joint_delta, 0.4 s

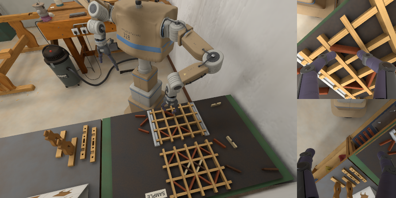R joints 131 -7 -110 89 -65 41 98, 345 -24 338, 0 0 -100, 0 100 0, 126, tips 0 -74 146, 0 74 147. L joints 79 68 -103 113 -69 -14 55, 289 410 78, 1 0 -100, -20 98 0, 42, tips 0 30 146, 0 -29 146. Torso joints 580. Base. Camera 777 600 881, -49 -37 -79, -56 83 -4

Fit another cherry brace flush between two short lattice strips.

R500499499498500501499500 L499486464476538494376501t500500500i500499500 B500500500
